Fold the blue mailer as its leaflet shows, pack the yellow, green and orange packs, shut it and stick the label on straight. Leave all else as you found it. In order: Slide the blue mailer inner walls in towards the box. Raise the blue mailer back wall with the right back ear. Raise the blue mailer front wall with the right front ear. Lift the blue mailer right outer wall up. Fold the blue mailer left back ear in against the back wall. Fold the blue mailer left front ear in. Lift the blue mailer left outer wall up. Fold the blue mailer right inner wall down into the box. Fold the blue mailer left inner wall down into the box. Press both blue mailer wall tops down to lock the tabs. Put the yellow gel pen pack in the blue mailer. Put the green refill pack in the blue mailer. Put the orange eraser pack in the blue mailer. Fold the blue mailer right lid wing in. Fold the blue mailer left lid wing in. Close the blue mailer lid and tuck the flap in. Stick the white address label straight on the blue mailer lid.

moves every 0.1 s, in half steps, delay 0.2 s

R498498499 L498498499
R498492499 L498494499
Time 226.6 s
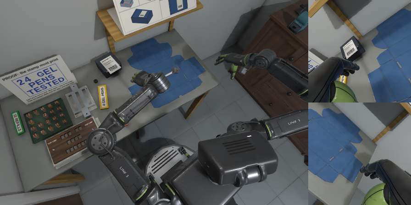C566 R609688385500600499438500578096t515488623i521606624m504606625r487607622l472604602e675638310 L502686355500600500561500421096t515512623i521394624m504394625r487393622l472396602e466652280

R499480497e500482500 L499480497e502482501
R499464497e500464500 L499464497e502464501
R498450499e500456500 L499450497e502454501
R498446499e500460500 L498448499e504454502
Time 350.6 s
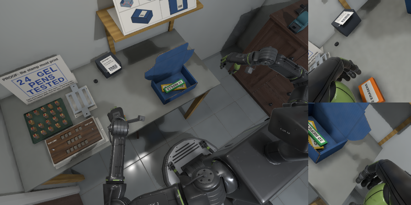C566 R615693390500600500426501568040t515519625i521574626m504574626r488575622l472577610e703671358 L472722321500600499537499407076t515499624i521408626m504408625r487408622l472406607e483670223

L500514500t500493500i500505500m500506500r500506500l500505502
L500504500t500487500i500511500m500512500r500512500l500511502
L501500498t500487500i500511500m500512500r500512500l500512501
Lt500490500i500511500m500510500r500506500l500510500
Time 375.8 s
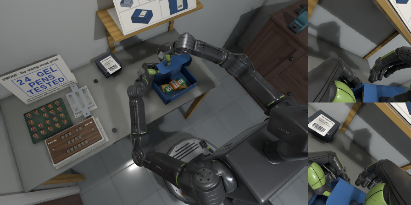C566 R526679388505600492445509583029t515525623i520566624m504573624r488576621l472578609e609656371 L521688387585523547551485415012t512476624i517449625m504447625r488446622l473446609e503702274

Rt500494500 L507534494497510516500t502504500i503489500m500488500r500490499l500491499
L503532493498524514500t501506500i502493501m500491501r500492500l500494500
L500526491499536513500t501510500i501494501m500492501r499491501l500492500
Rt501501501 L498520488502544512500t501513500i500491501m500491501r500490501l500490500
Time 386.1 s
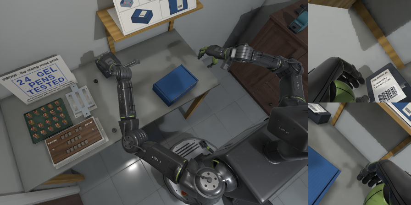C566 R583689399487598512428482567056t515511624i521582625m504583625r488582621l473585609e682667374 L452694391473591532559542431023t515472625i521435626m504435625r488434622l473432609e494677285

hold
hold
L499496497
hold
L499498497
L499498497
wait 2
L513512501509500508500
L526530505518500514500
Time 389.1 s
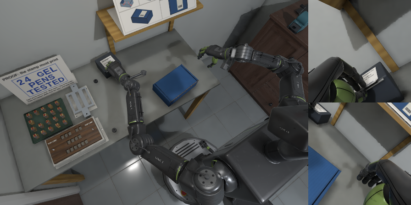C566 R583689399487598512428482567056t515511624i521582625m504583625r488582621l473585609e682666374 L456711397460579547550562440003t515461624i521443626m504443625r487444622l473442609e501691284

Lt501488496i499508497m500503499r501504498
L501498498t502484494i499511496m500504498r501505498
L501492498
L500484500t502484493i499511495m501505498l500501500
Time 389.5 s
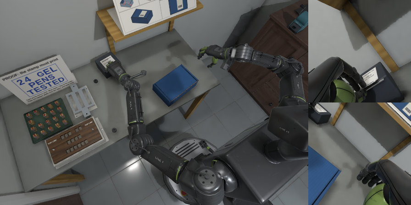C566 R584689399487598512428482567056t515511624i521582625m504583625r488582621l473585609e682666374 L456710397460579547550562440000t515459623i521444625m504443625r487446622l473446609e501691284

L497474501r501506497
L497466501i499511496r500504498l500501500
L497458503i500511496
L496450505t501488495
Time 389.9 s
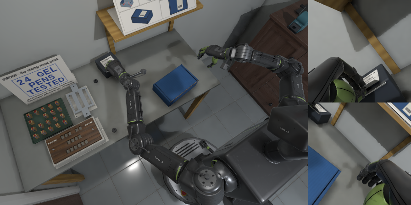C566 R583689399487598512428482567056t515511624i521582625m504583625r488582621l473585609e682666374 L456709397460579547550562440000t516456622i521445625m504445624r488448622l473446609e500690284

L497440501
L498430499
L501434498e485466504
L504444495
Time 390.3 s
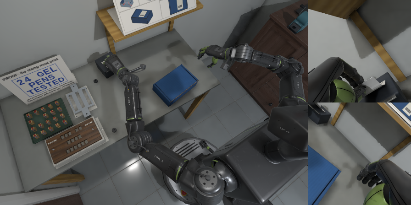C566 R584689399487598512428482567056t515511624i521582625m504583625r488582621l473585609e682666374 L455698398460579547550562440000t516456622i522446625m505445624r488451620l473447609e498686286

L512462481
L525474467
L544482454500502500500
L559480449502502501500
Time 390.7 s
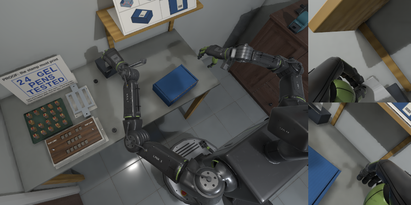C566 R584689399487598512428482567056t515511624i521582625m504583625r488582621l473585609e682666374 L456686397460579547551562440000t516456622i522446625m505445624r488451620l473447609e495681285

L575488458505502504500
L588498473508504506500
L593504482508506506500
L595504487508506506500e515530496
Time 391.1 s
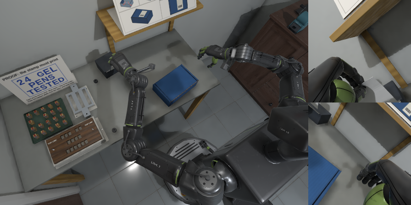C566 R583689399487598512428482567056t515511624i521582625m504583625r488582621l473585609e682666374 L468683388459577549549564440000t516456622i522446625m505445624r488451620l473447609e493686277

L595504487510504507500e519528502
L595506487510504507500
L595504487508506506500
L595504487508506508500
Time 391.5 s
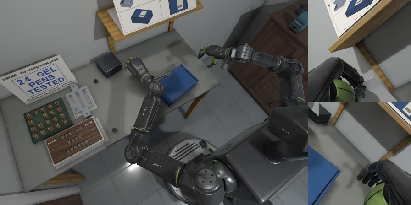C566 R584689399487598512428482567056t515511624i521582625m504583625r488582621l473585609e682667374 L488684385458571556544570444000t516456622i522446625m505445624r488451620l473447609e496693275

L596504485509506508500
L594504484510506507500e534528513
L593504486510504507500e535524515
L589504486508504506500e538524519
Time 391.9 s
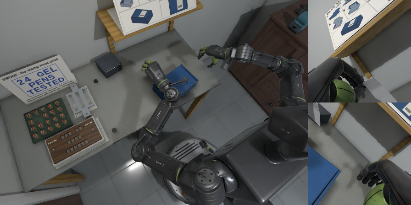C566 R584689399487598512428482567056t515511624i521582625m504583625r488582621l473585609e682667374 L506684383457566562538575446000t516456622i522446625m505445624r488451620l473447609e503701277

L575504489507504505500e533522514
L554502491505504504500
L527500494t502488496i498512495m500505498
L506500496
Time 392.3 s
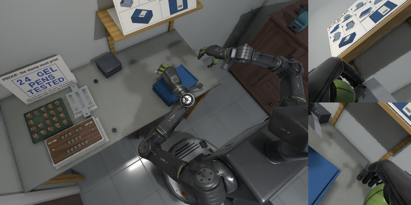C566 R584689399487598512428482567056t515511624i521582625m504583625r488582621l473585609e682667374 L528685380456559568532581451000t516456622i522446625m505445624r488451620l473447609e511706280

hold
Lt502487495i500513495m500505498l500501500
B500499501
B498493504
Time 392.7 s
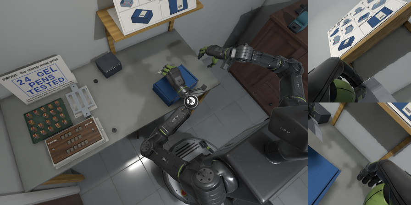C566 R584689399487598512428482567056t515511624i521582625m504583625r488582621l473585609e682666374 L531686380456558569531582451000t515456623i520446625m504445625r488451620l473447609e512707281

B494480511
R505498498500500500500 B491466518
B488455524
B487448527
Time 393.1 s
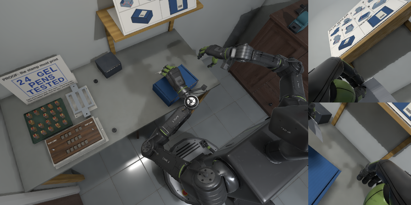C566 R584689399487598512427482566056t515511624i521582625m504583625r488582621l473585609e684666376 L532686379456558569532582452000t516456623i522446625m504445625r488451620l473448609e516707280

B486446529
B487449528
B489457524
B492467518
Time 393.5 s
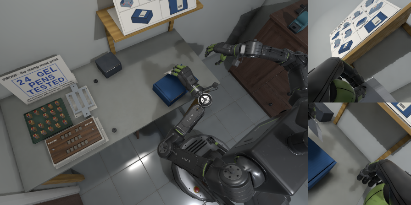C566 R596689404486598511422482560056t515511624i521582625m504583625r488582621l473585609e696666388 L546685380450558565535582454000t516456623i522446625m504445625r488451620l473448609e536707280

B495480511
hold
hold
hold
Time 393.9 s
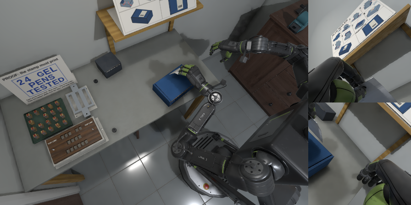C566 R602689408485598510419482556056t515511624i521582625m504583625r488582621l473585609e702666398 L553685381447558562537582456000t516456623i522446625m504445625r488451620l473448609e549707280

hold
hold
hold
hold
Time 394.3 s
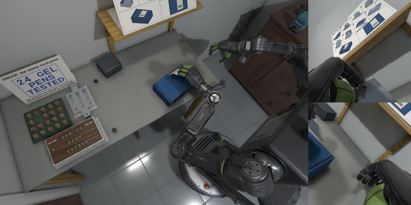C566 R601689408485598510419482556056t515511624i521582625m504583625r488582621l473585609e703666398 L552686381447558562538582456000t516456623i522446625m504445625r488451620l473448609e549707280

hold
R479500493501488498500t500504500i500496500m500496500r500497500l500496500 L489522504503496499500
R459504489500472496500t500512500i500488500m500488500r500488500l500487500 L483542510503494497500
R435510485501454494500t500512500i500488500m500488500r500488500 L492542503
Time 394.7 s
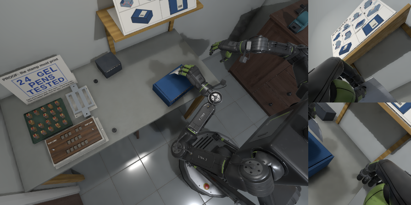C566 R602689408485598510419482556056t515511624i521582625m504583625r488582621l473585609e703666398 L553686381446558562538582456000t516456623i522446625m504445625r488451620l473448609e549707281

R419512480501442492500t500504500i500498500m500499500r500495500l500495500 L504528491
R410512476500436489500t501514498i500494499m500497499r500497500l500498500 L512522481
R408512475500432489500t500502500i500498500m500497500 L516520479501500498500
R409510478501432492500t500503500i500497500m500497500 L515522480e505510485
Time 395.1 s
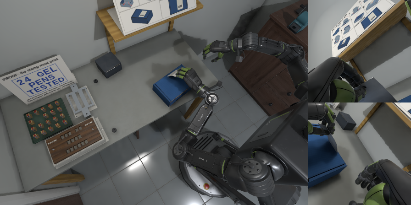C566 R590692405488599506405487528035t515522624i521572625m504572626r488571621l472573609e692668400 L552694382446558561540582458000t516456623i522446625m504445625r488451620l473448609e552710278

R411512479501434492500t501512497i500492499m500494499 L514526482t502487495i498513494m500506497l500501500e502508486
R411512479502436490500t500498500i500500501m500499500 L512526481
R412514477502438490500t499495501i500502500 L512526483
R416518468501444494500 L511528485
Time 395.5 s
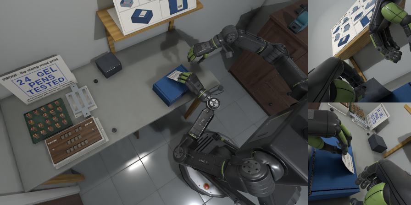C566 R572694401493600501401493485028t515527624i521569625m504570625r488570621l472572609e668668399 L555698379446558561540582459000t516456623i522446625m504445625r488451620l473448609e553712275

R420526459500452496500m500501500 L509528489
R436526457501468498500 L506528492
R456524461502482501500 L505524493
R479514478502492501500 L504514495
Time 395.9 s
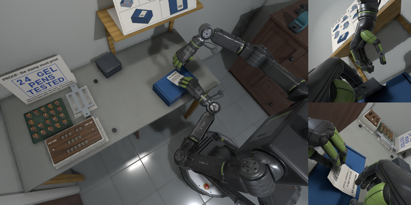C566 R552699394500600499419499441029t515525624i521569625m504569625r488570621l472572609e639663389 L557705375446558561541582459000t515456623i520447625m504446625r488451620l473449609e555715271

L503504499
hold
R502498501
R501500498
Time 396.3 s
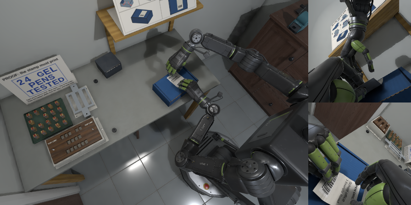C566 R545703388500600500425500434029t515525624i521569625m504569625r488570621l472572609e631663383 L558709374446558561540582459000t515456623i520447625m504446624r487450621l473449609e556716270

R501518498
R503540499
R503548499
R503540499
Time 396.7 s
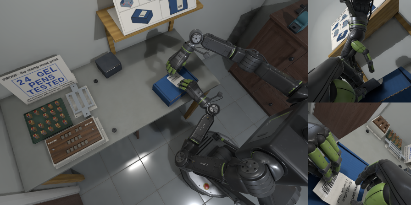C566 R545704388500600500425500434030t515525624i521569625m504569625r488570621l472572609e631664383 L558709374446558561540582459000t515456623i520447625m504446624r487450621l473449609e556716270

R501522498 L499494502
L496490505t502490496i500510496m500503499
L496490505t501496499i500504499m500501500
Lt500501500i500499500m500499500r500498500l500499500
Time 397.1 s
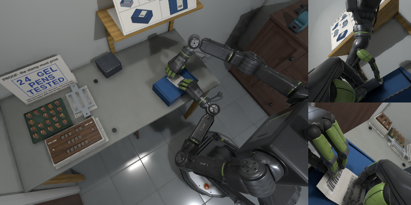C566 R545711388500600500425500434030t515524624i521569625m504569625r488570621l472572609e631667382 L558709374446558561540582459000t515457623i520447625m504446624r487450621l473449609e555716270

Rm500501501 Lt500503500i500497500m500497500r500496500l500497500
Lt500505500i500495500m500495500r500494501l500495500
Rm500502501 Lt500508501i500494500m500495500r500491501l500491500
Lt500510501i501496500r500492501l500494500
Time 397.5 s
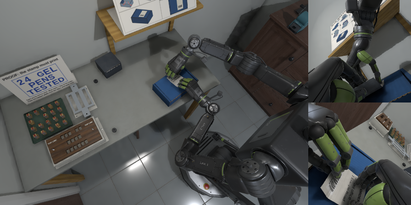C566 R545711388500600500425500434030t515524624i521569625m504568625r488570621l472572609e631667382 L557708375446558561540582459000t515458623i520445625m504444625r488449620l473447609e555716271

Rt500501500 Lt500509501l500494500
L500498500498500499500t500507500i501499500r500497500l499496500
L497498501485500489500
Rm501503501 L496496505471502476500t501502500e491484526
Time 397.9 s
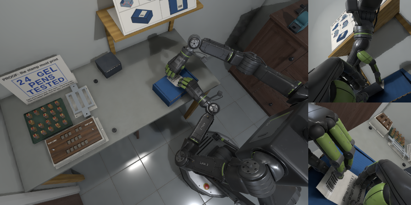C566 R545711388500600500425500434030t515524624i521569625m504568625r488570621l472572609e631667382 L557708375446558561540582459014t515468624i521440625m504439625r488439621l473439609e555716271

Rt500502500 L498496506463502469500
L498496506460504467500t500500501
Rm500503502 L498496504460504467500t500499501
L501496503462504468500t500498500e493470547
